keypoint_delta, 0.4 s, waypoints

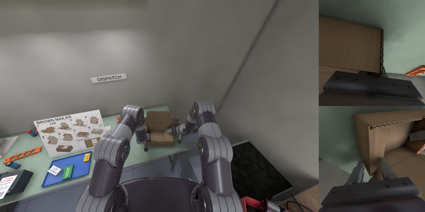R 101 784 505, -43 81 40, -90 -39 -18, 49. L -112 818 485, 0 81 59, -100 0 1, 13. Base. Camera 845, 0 69 72, 100 0 0

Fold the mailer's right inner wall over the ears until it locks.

R466520476564485524570523539 L501504499509496504491496504 B500500500
